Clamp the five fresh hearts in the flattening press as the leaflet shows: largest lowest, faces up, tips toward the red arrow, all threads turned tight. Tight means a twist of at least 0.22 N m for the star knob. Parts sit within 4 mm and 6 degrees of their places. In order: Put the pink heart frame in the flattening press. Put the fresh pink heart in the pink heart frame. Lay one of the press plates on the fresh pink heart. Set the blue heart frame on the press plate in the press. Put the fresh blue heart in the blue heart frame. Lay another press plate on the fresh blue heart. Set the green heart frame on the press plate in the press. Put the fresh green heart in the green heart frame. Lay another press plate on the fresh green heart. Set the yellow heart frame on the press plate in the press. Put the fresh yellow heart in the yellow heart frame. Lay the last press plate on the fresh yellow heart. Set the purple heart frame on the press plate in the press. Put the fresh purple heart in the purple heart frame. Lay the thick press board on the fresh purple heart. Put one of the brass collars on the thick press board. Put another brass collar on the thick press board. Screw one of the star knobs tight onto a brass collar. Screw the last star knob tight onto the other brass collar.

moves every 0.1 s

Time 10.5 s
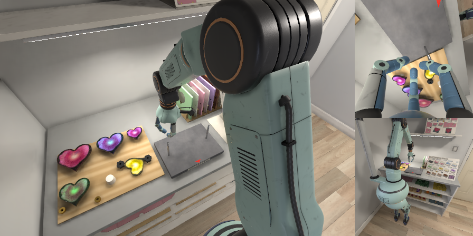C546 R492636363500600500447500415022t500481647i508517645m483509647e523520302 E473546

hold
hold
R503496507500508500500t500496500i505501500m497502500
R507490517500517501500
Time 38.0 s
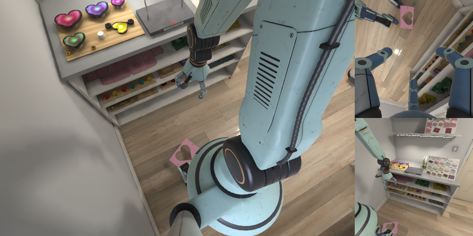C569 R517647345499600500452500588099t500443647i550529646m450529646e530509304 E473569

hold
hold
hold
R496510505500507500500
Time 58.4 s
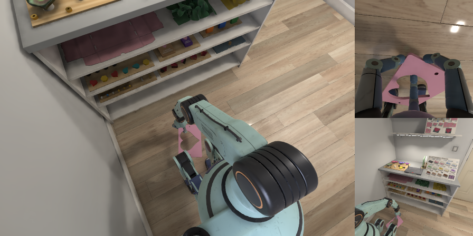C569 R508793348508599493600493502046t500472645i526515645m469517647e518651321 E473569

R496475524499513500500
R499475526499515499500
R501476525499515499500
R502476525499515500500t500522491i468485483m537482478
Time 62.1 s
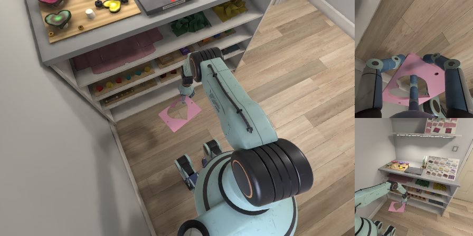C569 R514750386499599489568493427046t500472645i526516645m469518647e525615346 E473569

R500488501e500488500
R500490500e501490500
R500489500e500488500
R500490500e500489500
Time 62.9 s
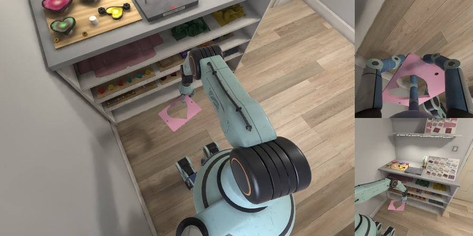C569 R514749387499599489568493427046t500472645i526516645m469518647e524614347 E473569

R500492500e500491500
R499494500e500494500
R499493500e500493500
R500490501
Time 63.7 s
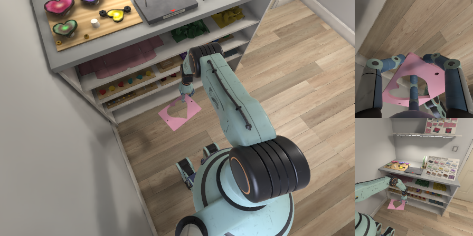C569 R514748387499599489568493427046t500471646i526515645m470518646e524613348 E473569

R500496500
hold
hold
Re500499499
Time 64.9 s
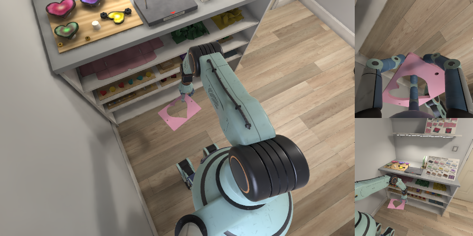C569 R514748388499599489568493427046t500471646i526516645m470518646e524612349 E473569

hold
hold
hold
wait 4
R501499499
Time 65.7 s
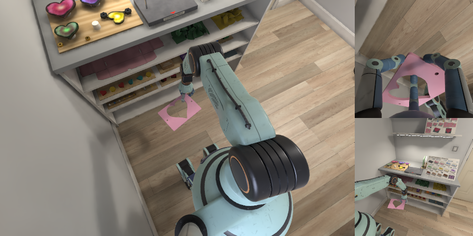C569 R514748388499599489568493427046t500471646i526516645m470518646e524612349 E473569

hold
R500499500
Rt499520492i468488484
hold
R500498500
R501487501
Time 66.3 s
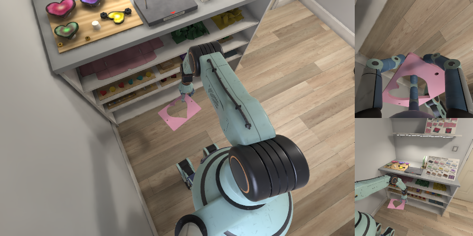C569 R514748388499599489568493427046t500472646i526516645m470518646e524612349 E473569

R502474503499501500500
R504463505499502500500
R504456505499503500500
R504453505t499519493i468488485m538482476
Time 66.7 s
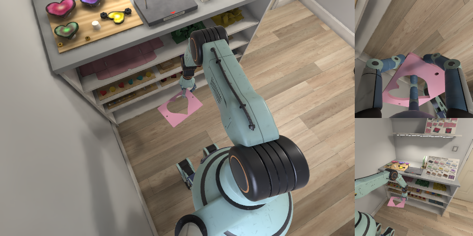C569 R515733389499599490566493425046t500472646i526516645m470518646e524597351 E473569

R504453505499502500500
R504452505499502500500
R504452505499502500500
R505452506499503500500
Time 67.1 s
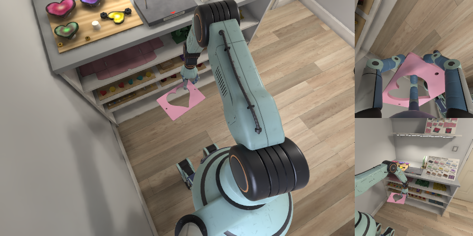C569 R517712392499600491564494423046t500472646i526516646m470518646e526578350 E473569

R505453506499503500500
R504453505499502500500
R504454505499502500500
R504453505499502500500
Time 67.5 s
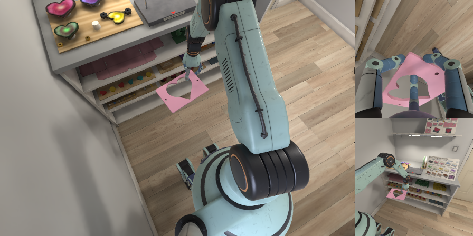C569 R519694394498600491561494421046t500472646i526516646m470518646e528561346 E473569

R504453505499502501500
R504453505499503501500
R504453505499503500500
R504453506499502500500
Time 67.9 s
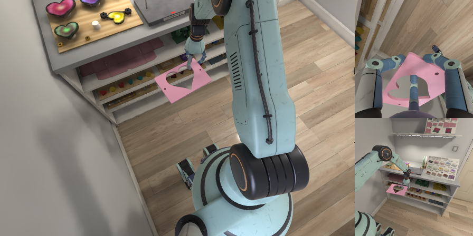C569 R521671396498600492557495418046t500472646i526516646m470518646e530547340 E473569

R504453506499502500500
R504453505499502500500
R504453505499502500500
R504453505499502500500
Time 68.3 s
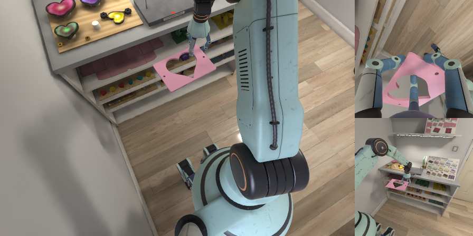C569 R522650399497600492555495417046t500472646i526516646m470518646e533537333 E473569

R504453505499503500500
R504453506
R504453505499502501500
R505453505499503501500
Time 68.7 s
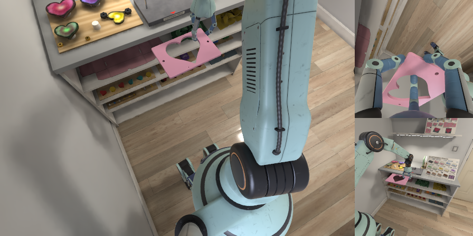C569 R524629401497600492552495415046t500472646i526516646m470518646e535530327 E473569

R505455505
R504461504499502500500
R502469504
R501482502
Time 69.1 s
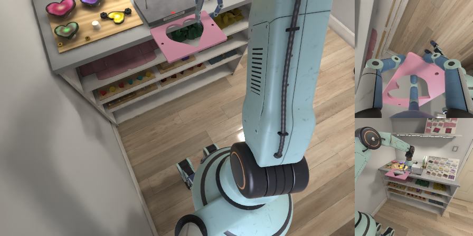C569 R526612403497600493549495413046t500472646i526516646m470518646e536526324 E473569

hold
R500499500
hold
hold
B505499500
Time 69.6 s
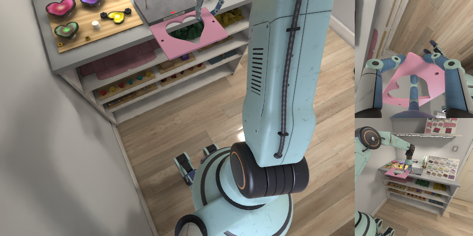C569 R526610403497600492549495413046t500472646i526516646m470518646e536526324 E473569

B513498500
B523497500
B534496500
B543495500
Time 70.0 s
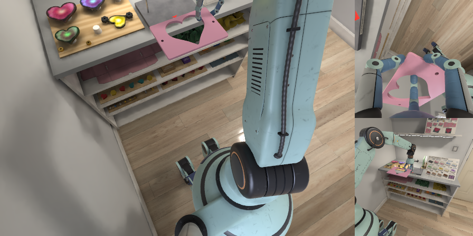C569 R526610403497600493549495413046t500472646i526516646m470518646e535526327 E473569

B550494500
B556493500
B561492500
B564492500
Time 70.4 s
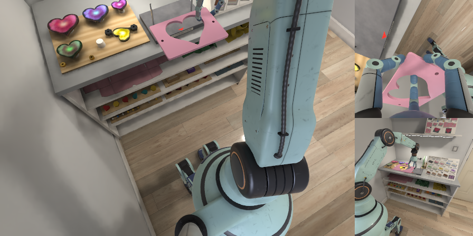C569 R526610403497600493549495413046t500472646i526516646m470518646e536526324 E473569

B566492500
R500500500 B566491500
B564491500
B561492500
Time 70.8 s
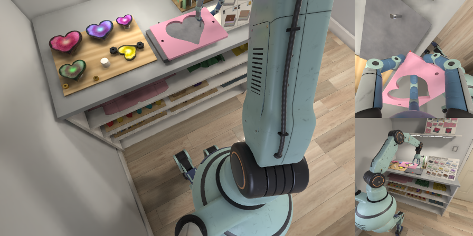C569 R526611403497600492549495413046t500472646i526516646m470518646e536526324 E473569

B556493500
B550494500
Rt499518493i467489484m538482476 B544495500
B536496500
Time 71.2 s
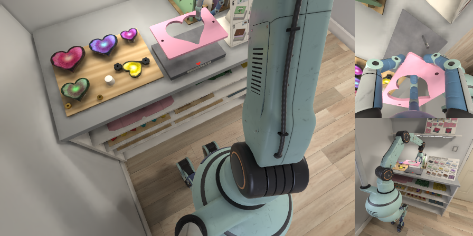C569 R526611403497600492549495413046t500472646i526516646m470518646e536526324 E473569

B527496500
B516498500
hold
hold
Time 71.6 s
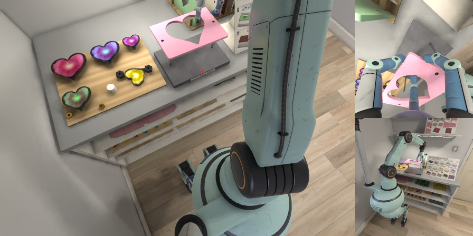C569 R526611403497600492549495413046t500471646i526516646m470518646e536526323 E473569

hold
hold
hold
hold
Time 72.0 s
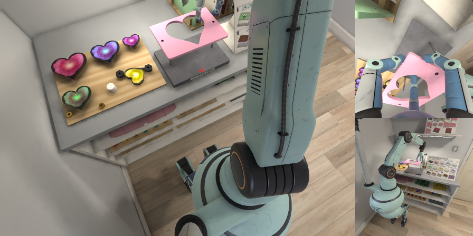C569 R526611403497600492549495413046t500472646i526516646m470518646e536526324 E473569

hold
R505504503
R510508507499499500500
R512509509500499499500
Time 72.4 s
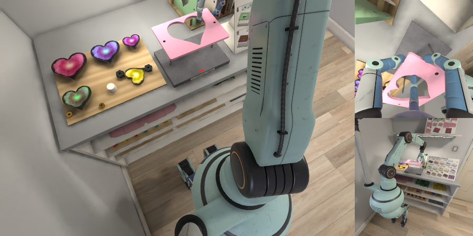C569 R527612404497600492549495413046t500472646i526516646m470518646e537528326 E473569

R512508507
R507505504
hold
hold
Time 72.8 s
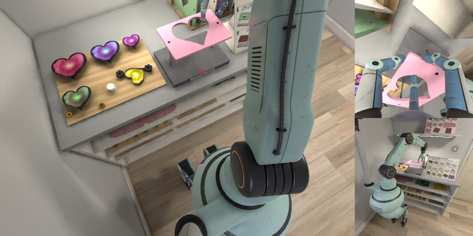C569 R531615407498600493550495413046t500472646i526516646m470518646e538529328 E473569

hold
hold
hold
R500499499
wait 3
R500505500
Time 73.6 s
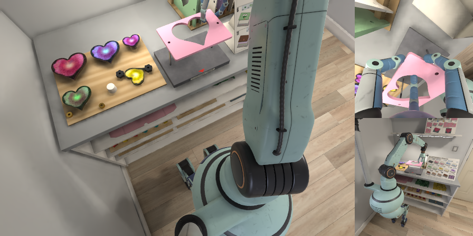C569 R531615407498600493550495413046t500472646i526516646m470518646e538529327 E473569

R500511500498499500500
R499509500
R499505500
R500504499
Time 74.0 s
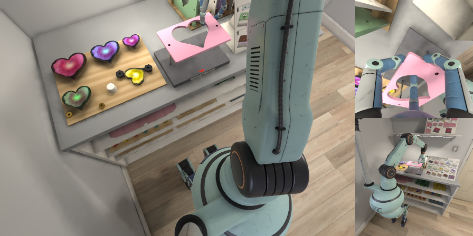C569 R531619407499600492551494414046t500471646i526516646m470518646e538531329 E473569

R501505499
R500503500
hold
R500499500t499518494
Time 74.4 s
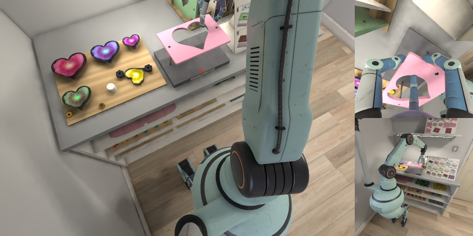C569 R531620406499600492551494414046t500472646i526516646m470518646e538531329 E473569

hold
R500501500
R500511500t499518493
R500523500
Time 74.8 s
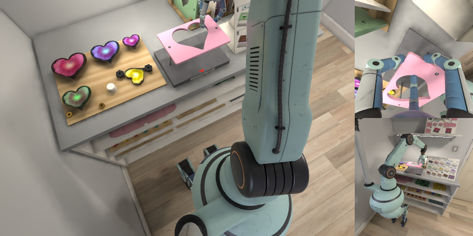C569 R531622407499600492551494414047t500471646i526516646m470518646e538532330 E473569

R500531500500501501500
R500533499
R501531500
R500526500
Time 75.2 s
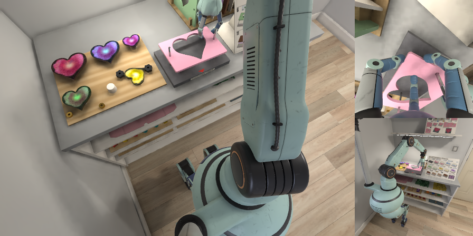C569 R531636407498600492550494414047t500471646i527516646m470518645e537536333 E473569

R500518500500500500500
R500511499
hold
R500500500
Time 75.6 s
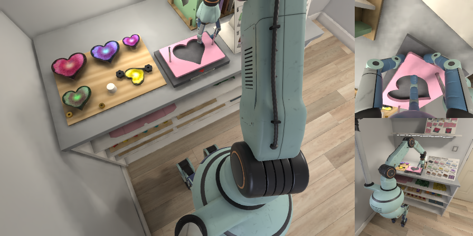C569 R531642406498600493550494414047t500471646i527516646m470518645e537538335 E473569

hold
hold
R500500500
R500501500
R500501500
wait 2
R500502499t499509497i482493494m521490492
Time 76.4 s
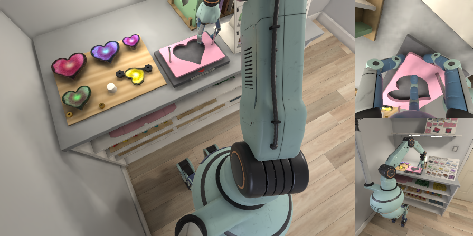C569 R531642407498600493550495413046t500472646i527516646m470518645e537538335 E473569

Rt500500501i499500500m501500500
R500501500499500500500t500498500i502501500m498501500
Rt500496500i504502500m498501499
R500502500t500487500i508504500m493504500
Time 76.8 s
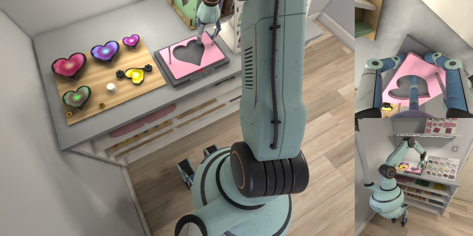C569 R531642407498600493550495413051t500470646i528517646m467520646e537538335 E473569

Rt500485500i510505500m492504500
Rt500484501i510505501m494503501
Rt500488500i508504500m501499500
Rt500497500
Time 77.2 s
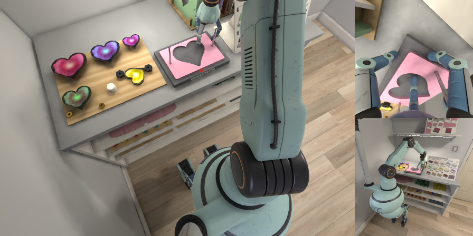C569 R531642407498600493550495413072t500454646i535521646m461523646e537538335 E473569

Rt500503500i506502500m503498500
Rt500505500i505502501
hold
Rt500502500
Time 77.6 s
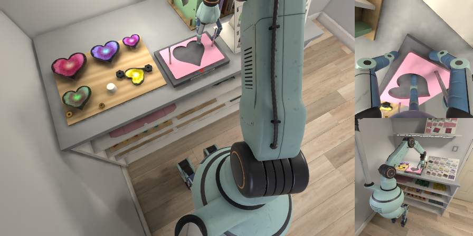C569 R531642407498600492550494413069t500457646i538522646m464521646e537538335 E473569

R500498500t500503500i497498500m505497499
R500491501t500507499i490494499m510494498e500489501
R500481502501500500500t500509498i485492497m513492497e500477502
R499474503t500498501i501500501m496502501e500471502
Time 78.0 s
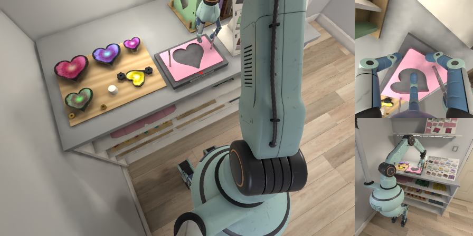C569 R531641407498600493550495413050t500465645i528517645m473515644e537539335 E473569

R499475502e500472502
R500477500e500473503
R501484499e500474505
R501497498i501501500e500484506
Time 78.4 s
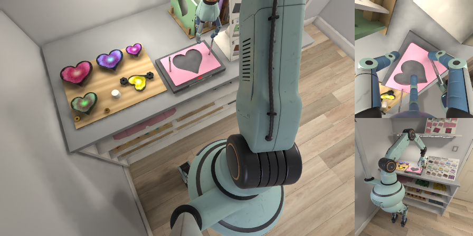C569 R530641408498600493550495413067t500458647i536520647m464521646e536535337 E473569

R501503498499500500500
hold
hold
hold
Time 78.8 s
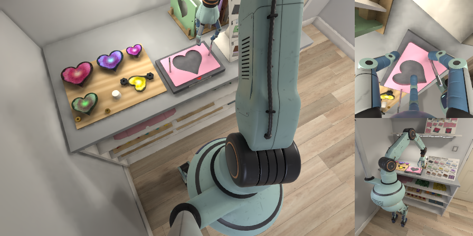C569 R531644408498600492550494413067t500458647i536521647m464521646e536536339 E473569

R499499501
E499488
E499462
E500434
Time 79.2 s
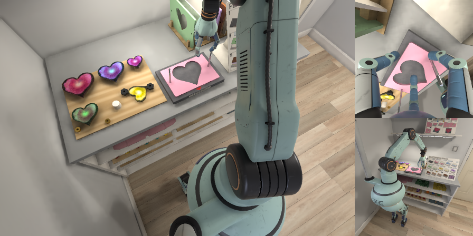C566 R530644406498600493550494414067t500458647i536521647m464521646e536536337 E473566

E500419
E500426
E500452
hold
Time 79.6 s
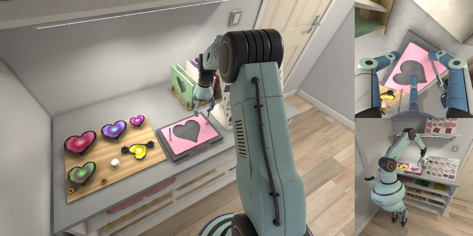C547 R530650401498600493550494414067t500458647i536521647m464521646e536542332 E473547

hold
hold
hold
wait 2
R500487500t500493500i506503500m494504500
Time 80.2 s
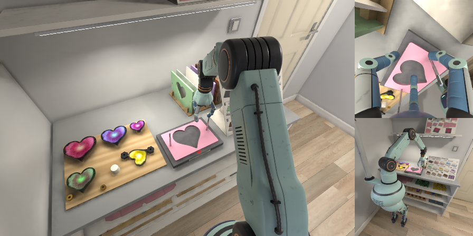C546 R530650401498600493550494414067t500458647i536521647m464521646e536542332 E473546

R498474499500499500500t500481500i516509500m484509500
R489470495500495500500t500477500i520512500m480511500
R477472491500490500500
R462481484500484500500
